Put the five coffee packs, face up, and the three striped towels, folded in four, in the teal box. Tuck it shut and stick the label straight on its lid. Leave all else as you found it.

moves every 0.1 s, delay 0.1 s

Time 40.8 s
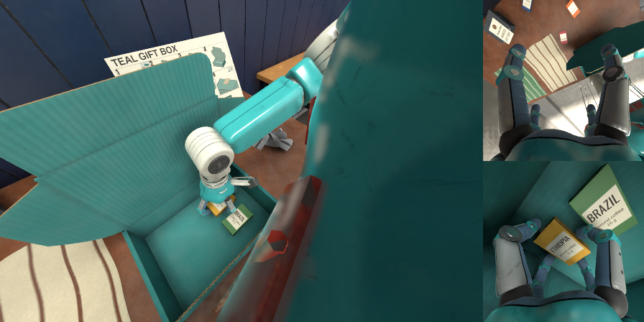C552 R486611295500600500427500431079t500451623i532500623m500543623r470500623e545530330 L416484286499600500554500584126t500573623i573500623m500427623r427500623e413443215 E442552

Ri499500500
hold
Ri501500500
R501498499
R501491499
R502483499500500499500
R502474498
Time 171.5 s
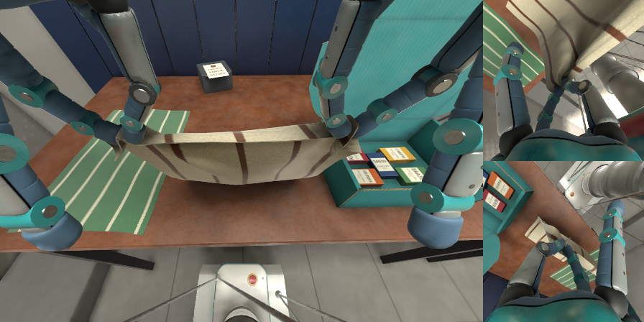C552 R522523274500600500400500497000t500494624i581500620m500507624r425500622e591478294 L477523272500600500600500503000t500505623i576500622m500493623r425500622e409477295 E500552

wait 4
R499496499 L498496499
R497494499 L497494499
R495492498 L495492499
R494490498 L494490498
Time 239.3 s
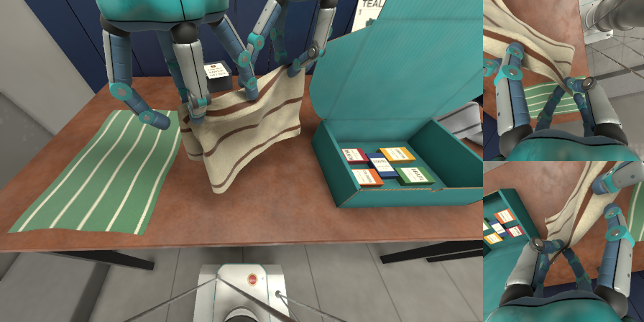C552 R518529311500600500455500589001t500492620i576500621m500506619r467500623e589478295 L488527287500600500545500411000t500510622i575500622m500496619r467500623e416475297 E500552

R505498496500506500500 L499498503500506500500
R504499497500504500500e503496500 L499499502500504500500
R502499498e502497500 L500499500500502500500
R500498499500501500500
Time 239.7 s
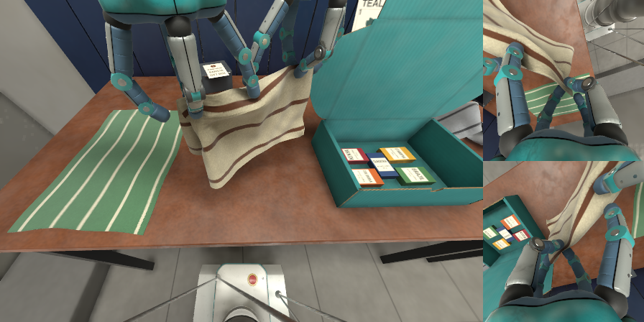C552 R520528310500600500461500592001t500492620i576500621m500506619r467500623e591477294 L487527288500600500539500408000t500510622i575500622m500496619r467500623e415475297 E500552

hold
L500499499
hold
B501500493
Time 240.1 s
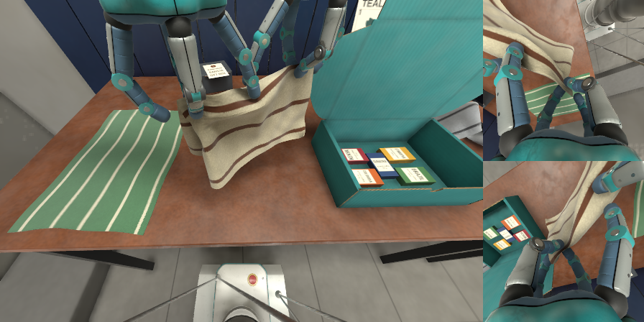C552 R520528310500600500462500592001t500492620i576500621m500506619r467500623e591477294 L487527288500600500539500408000t500510622i575500622m500496619r467500623e415475297 E500552

B503500480
R501499499 B506500465
B508498453
L501499501 B509497443
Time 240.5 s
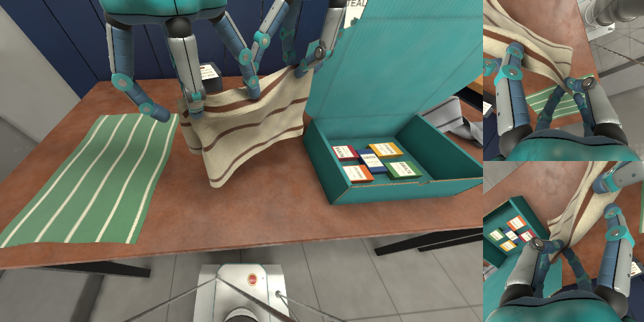C552 R520528310500600500462500592001t500492620i576500621m500506619r467500623e591477295 L487527288500600500539500408000t500510622i575500622m500496619r467500623e415475297 E500552

R501499500 B511495437
B512493436
L501499500 B512490440
B512487443
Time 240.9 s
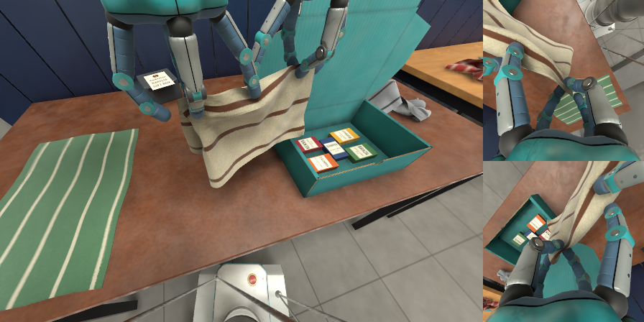C552 R520528310500600500462500592001t500492620i576500621m500506619r467500623e591477294 L488527289500600500539500408000t500510622i575500622m500496619r467500623e416475297 E500552

B512485449
B512482458
B511480467
B510478479
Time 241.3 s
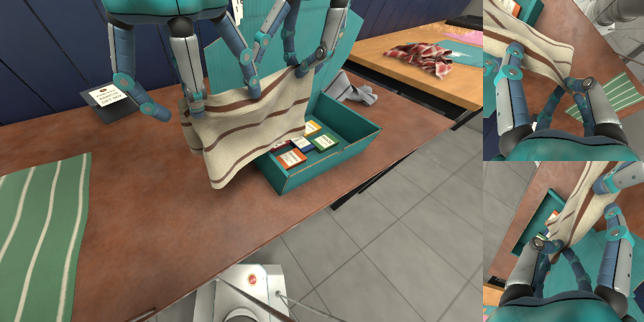C552 R520528310500600500462500592001t500492620i576500621m500506619r467500623e591477294 L488527289500600500539500408000t500510622i575500622m500496619r467500623e416475297 E500552

B508477490
B505476502
R499498498
L499498497
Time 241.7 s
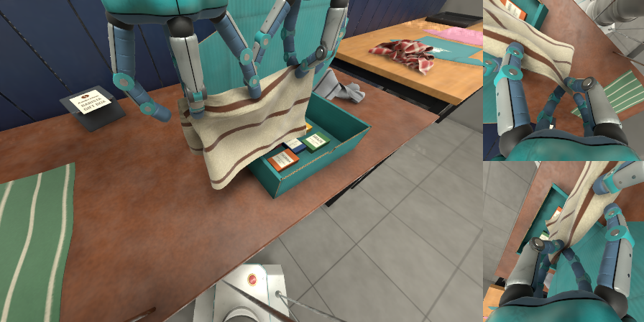C552 R520528310500600500462500592001t500492620i576500621m500506619r467500623e591477294 L488527288500600500539500408000t500510622i575500622m500496619r467500623e416475297 E500552

hold
hold
hold
hold
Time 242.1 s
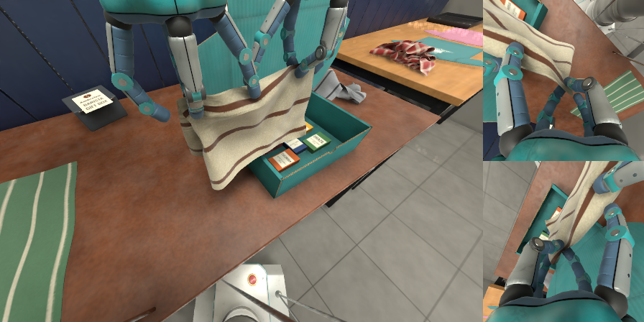C552 R520528310500600500462500592001t500492620i576500621m500506619r467500623e591477294 L488527288500600500539500408000t500510622i575500622m500496619r467500623e416475297 E500552

hold
B500500500
hold
hold
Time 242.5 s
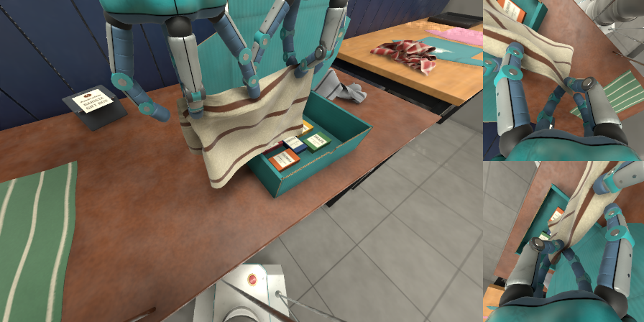C552 R520528310500600500462500592001t500492620i576500621m500506619r467500623e591477294 L488527288500600500539500408000t500510622i575500622m500496619r467500623e416475297 E500552

hold
hold
hold
hold
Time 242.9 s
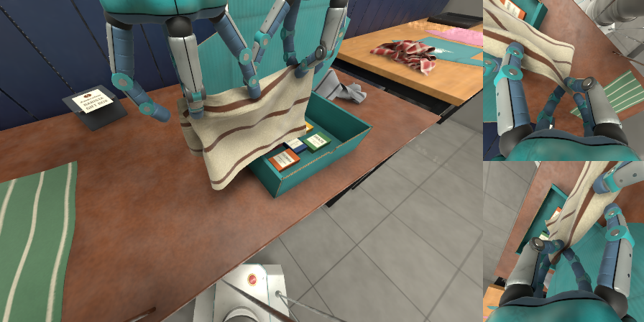C552 R520528310500600500462500592001t500492620i576500621m500506619r467500623e591477294 L488527288500600500539500408000t500510622i575500622m500496619r467500623e416475297 E500552

hold
hold
hold
hold
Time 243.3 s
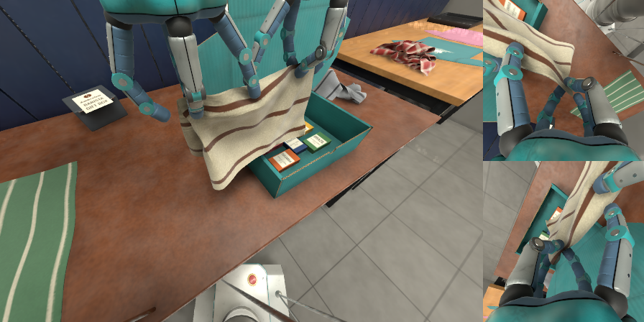C552 R520528310500600500462500592001t500492620i576500621m500506619r467500623e591477294 L488527288500600500539500408000t500510622i575500622m500496619r467500623e416475297 E500552

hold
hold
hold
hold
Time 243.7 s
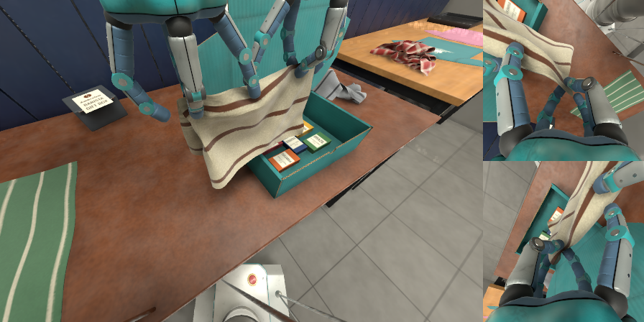C552 R520528310500600500462500592001t500492620i576500621m500506619r467500623e591477294 L488527288500600500539500408000t500510622i575500622m500496619r467500623e416475297 E500552

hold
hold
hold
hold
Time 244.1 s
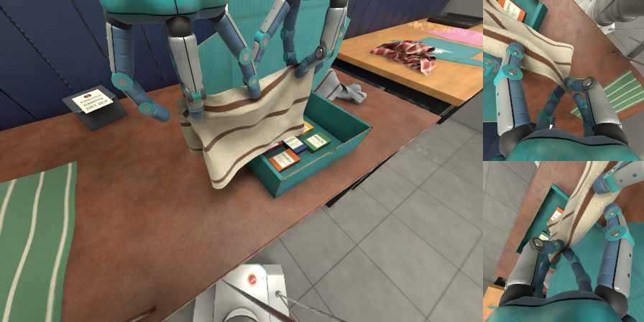C552 R520528310500600500462500592001t500492620i576500621m500506619r467500623e591477294 L488527288500600500539500408000t500510622i575500622m500496619r467500623e416475297 E500552

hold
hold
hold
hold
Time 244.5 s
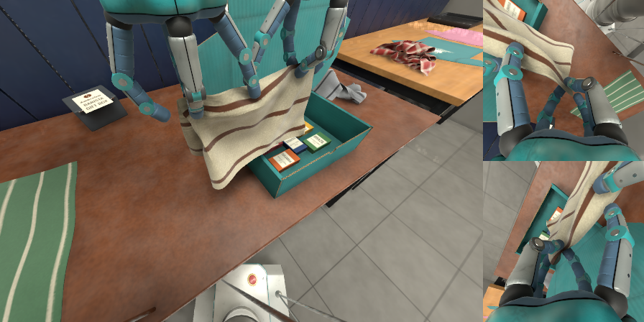C552 R520528310500600500462500592001t500492620i576500621m500506619r467500623e591477294 L488527288500600500539500408000t500510622i575500622m500496619r467500623e416475297 E500552

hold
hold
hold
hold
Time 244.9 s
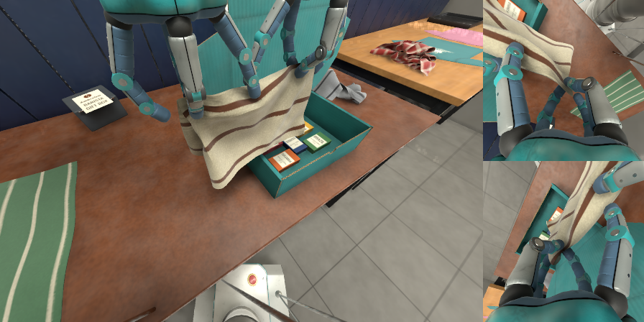C552 R520528310500600500462500592001t500492620i576500621m500506619r467500623e591477294 L488527288500600500539500408000t500510622i575500622m500496619r467500623e416475297 E500552

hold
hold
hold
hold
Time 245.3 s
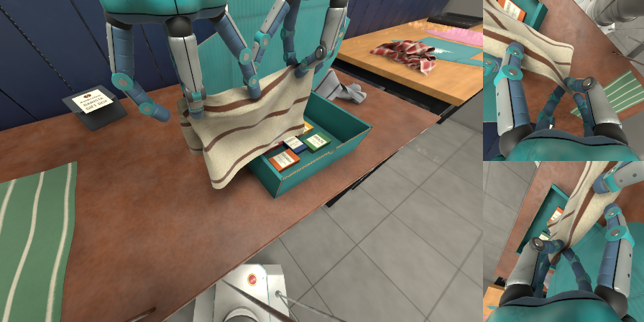C552 R520528310500600500462500592001t500492620i576500621m500506619r467500623e591477294 L488527288500600500539500408000t500510622i575500622m500496619r467500623e416475297 E500552

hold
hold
R504499501 L504499501
R509498503 L509499503
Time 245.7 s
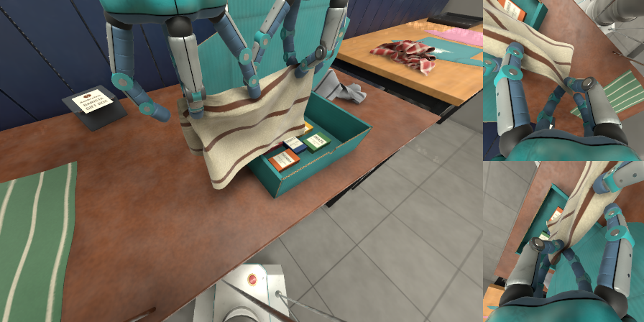C552 R521528310500600500462500592001t500492620i576500621m500506619r467500623e592477294 L488527289500600500539500408000t500510622i575500622m500496619r467500623e416475297 E500552

R514498504500501500500 L514498506500501500500
R517499506 L517498508
R520499508 L520499509500501500500
R522499509500501500500 L522499510501501500500
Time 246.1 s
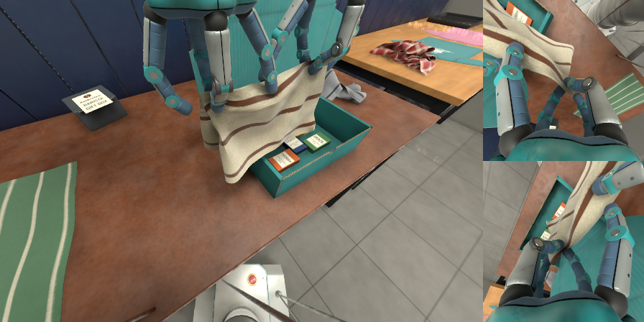C552 R528528314500600500463500593001t500492620i576500621m500506619r467500623e598476292 L495527292500600500538500407000t500510622i575500622m500496619r467500623e423474298 E500552

R523499509 L524498511501501500500
R524499510 L524498511500501499500
R524499510500501500500 L523499510500501499500
R523500510 L523499511
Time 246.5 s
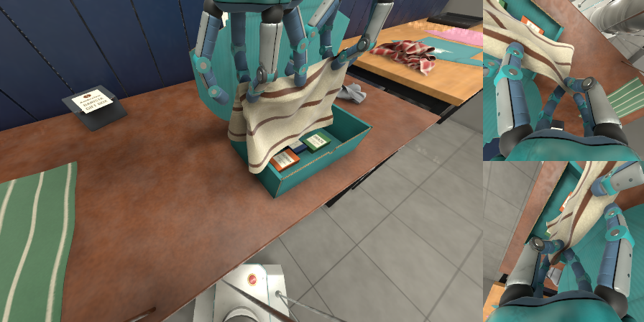C552 R539529318500600500464500593001t500492620i576500621m500506619r467500623e605476289 L506527297500600500536500407000t500510622i575500622m500496619r467500623e433474298 E500552

R523500510 L524498511501501500500
R523500510 L524499511
R523501511 L524500511
R523502511 L523501511
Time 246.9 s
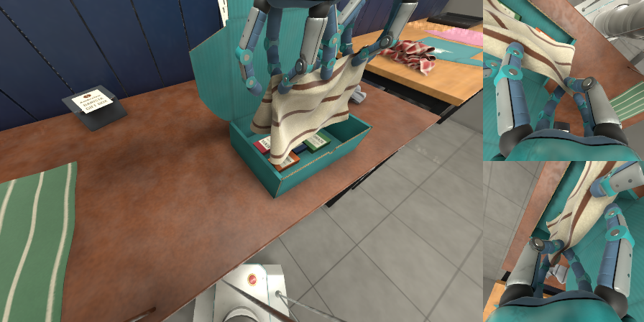C552 R549530323500600499464501593001t500492620i576500621m500506619r467500623e611475286 L517528303500600500536500407000t500510622i575500622m500496619r467500623e444473297 E500552

R523503511501500500500 L522504511
R521506510 L521507510
R517511508 L518512507
R513516505 L513517505
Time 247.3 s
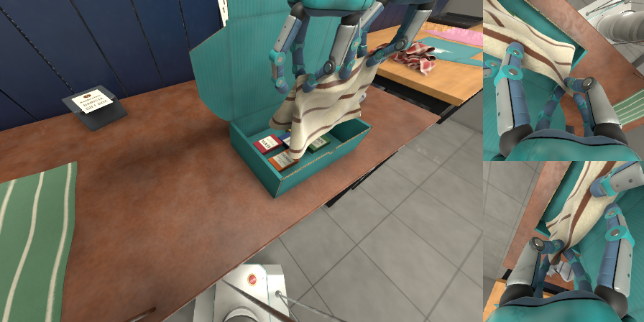C552 R558533328500600500464500593001t500492620i576500621m500506619r467500623e615476283 L526531307500600500536500407000t500510622i575500622m500496619r467500623e454474295 E500552

R507521502 L506521502
R502524499 L502524499
R500525498 L500525498
R500525499 L500524498
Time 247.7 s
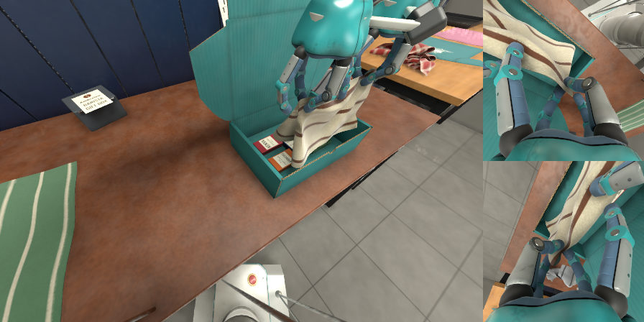C552 R560544328500600500464500593001t500492620i576500621m500506619r467500623e615482281 L528542308500600500536500407000t500510622i575500622m500496619r467500623e457480293 E500552

R500521500e497508500 L500521499
R500517499 L500518499
R499513499 L500513499
R500509498 L500509499
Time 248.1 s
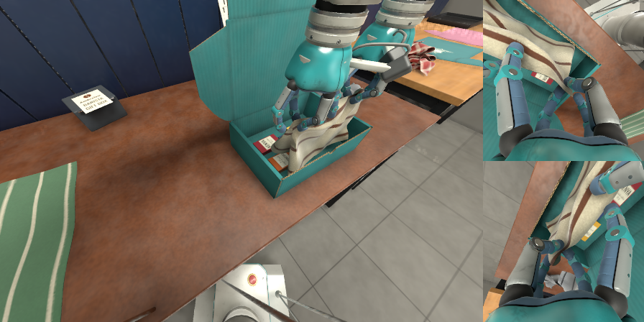C552 R560553328500600500464500593001t500492620i576500621m500506619r467500623e614485281 L528551308500600500536500407000t500510622i575500622m500496619r467500623e458484291 E500552

R500504499 L500504499
hold
hold
hold
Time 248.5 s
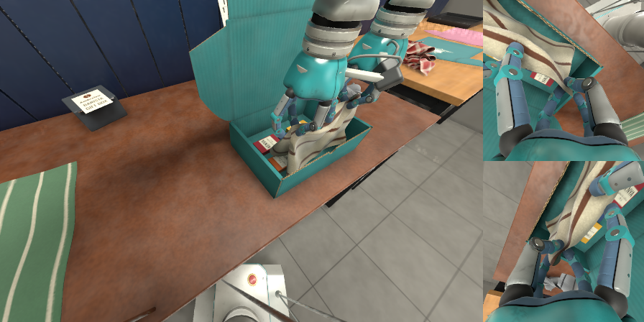C552 R560554328500600500464500593001t500492620i576500621m500506619r467500623e614486281 L528552308500600501536501407000t500510622i575500622m500496619r467500623e458485291 E500552

hold
hold
R500497499
hold
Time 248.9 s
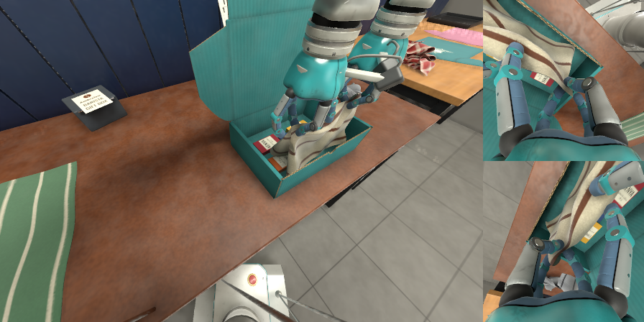C552 R560554328500600500464500593001t500492620i576500621m500506619r467500623e614486281 L528552308500600501536501407000t500510622i575500622m500496619r467500623e458485291 E500552

hold
hold
hold
hold
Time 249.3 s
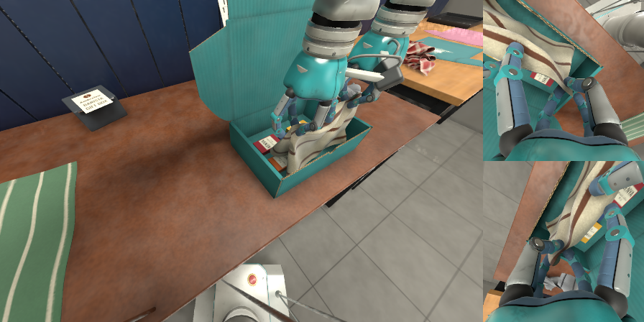C552 R560554328500600500464500593001t500492620i576500621m500506619r467500623e614486281 L528552308500600501536501407000t500510622i575500622m500496619r467500623e458485291 E500552

hold
hold
hold
hold
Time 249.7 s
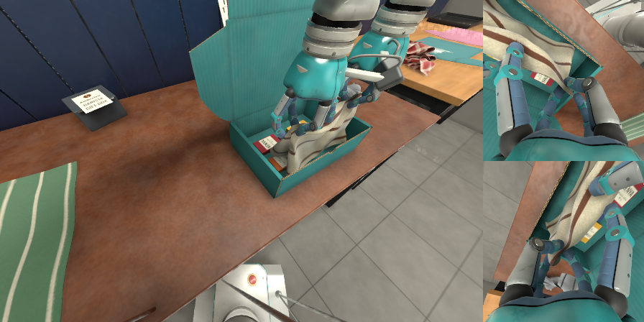C552 R560554328500600500464500593001t500492620i576500621m500506619r467500623e614486281 L528552308500600501536501407000t500510622i575500622m500496619r467500623e458485291 E500552

hold
hold
hold
hold
